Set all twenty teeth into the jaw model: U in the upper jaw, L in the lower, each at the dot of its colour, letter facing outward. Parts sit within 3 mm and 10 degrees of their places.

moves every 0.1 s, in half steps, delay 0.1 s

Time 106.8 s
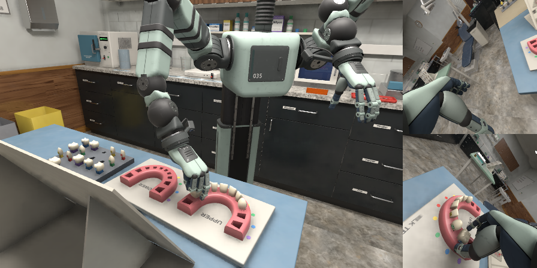C523 R499587365500600500570500429022t514515605i512563605m506537556r492535550e477479414 L590543385500600501480499598081t513510603i518411604m503411605r489410602e627458449

Rm500500505
R502492502r500499504
R502482502r500500502
R500468504500502500500
R494454506500506500500m500500501
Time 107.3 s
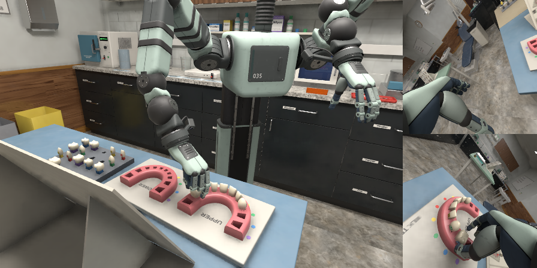C523 R499585365500600500570500429023t513515605i512564605m506537562r492534555e477478415 L590543385500600501480499598081t513510603i518411604m503411605r489410602e627458449

R478450514500514502500
R452458524500526502500
R434470533500534500500
R428484535500536498500
R428492533500536500500
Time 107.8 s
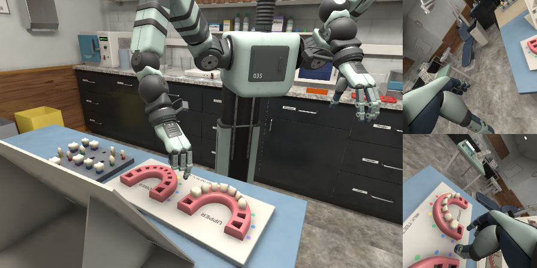C523 R486574371500600500551499414023t513515605i512564605m506537562r492534555e473467426 L590543386500600501480499598081t513510603i518411604m503411605r489410602e627458449

R430498533500536502500
R430498535500536502500e472492530
R430498535500536500500e476494526
R428498535500536500500e498494510
R428498535500536500500e518494492
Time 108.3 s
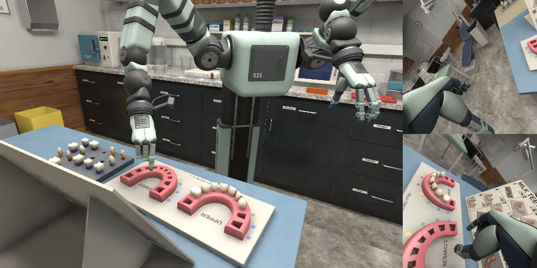C523 R468574379500600500523499403023t513515605i512564605m506537562r492534555e467465433 L590543385500600501480499598081t513510603i518411604m503411605r489410602e627457449

R430496533500536500500e514496492
R430498535500538500500e502498498
R428498535500538500500e504502494
R428498535500536500500e502504494
R430498535500536502500
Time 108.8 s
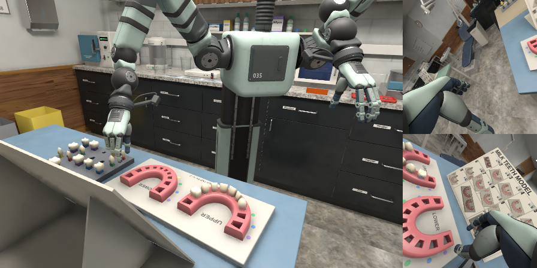C523 R449574388501600500488500401023t513515605i512564605m506537562r492534555e469464432 L590543385500600501480499598081t513510603i518411604m503411605r489410602e627458449

R432500533500536502500
R434504533500536500500
R438510531500534500500
R452516524500526500500
R472520516500518502500
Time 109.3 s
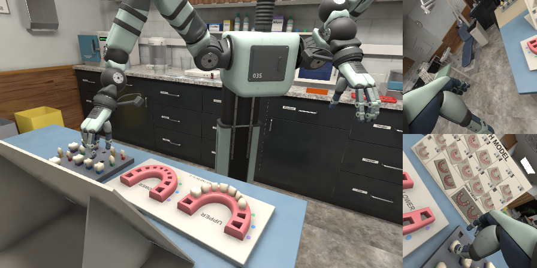C523 R430576396501600499456500410023t513515605i512564605m506537562r492534555e465467434 L590543385500600501480499598081t513510603i518411604m503411605r489410602e627458449

R488520508500510502500
R498516502500504500500
R502510502
hold
hold
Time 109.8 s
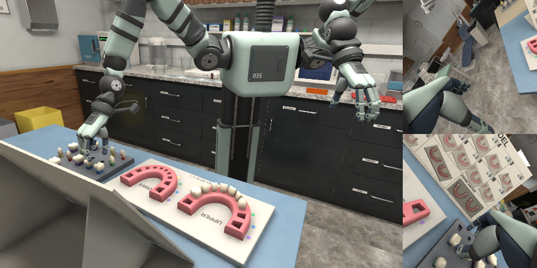C523 R428580397500600500452500412023t513515605i512564605m506537562r492534555e463470432 L590543385500600501480499598081t513510603i518411604m503411605r489410602e628458449

hold
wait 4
R500512502
R500524502
R500532502
R502530502
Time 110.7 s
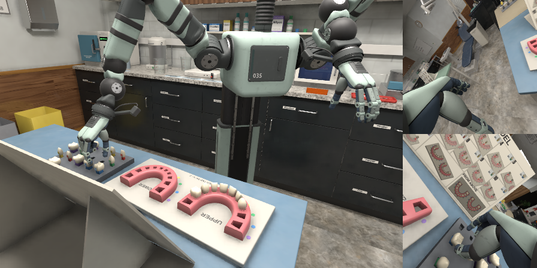C523 R428584397500600500452500412023t513515605i512564605m506537562r492534555e461473431 L590543385500600501480499598081t513510603i518411604m503411605r489410602e627458449

R502524502
R502514504
R502506504
hold
hold
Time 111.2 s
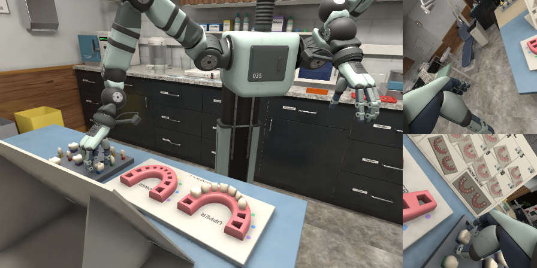C523 R428589397500600500452500412023t513515605i512564605m506537562r492534555e458476430 L590543385500600501480499598081t513510603i518411604m503411605r489410602e628458449

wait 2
Rt499504500i500496500
R502498502t499505500i500495500
Rt500505500i500495500
Rt500505500i500495500
Rt500505500i500495500
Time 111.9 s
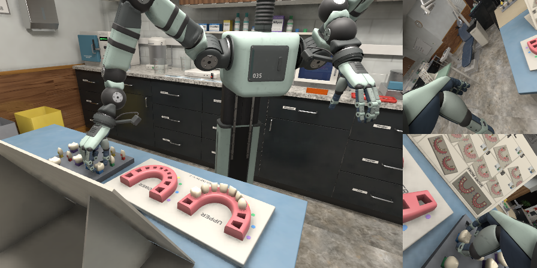C523 R428589397500600500452500412015t513520605i513558605m506537562r492534555e458476430 L590543385500600501480499598081t513510603i518411604m503411605r489410602e628458449

Rt500505500i500495500
Rt500501500i500498500
Rt500506498i501493498m500500499r500500499
Rt501511496i502488496m500500497r500500497
Rt501515495i502486495
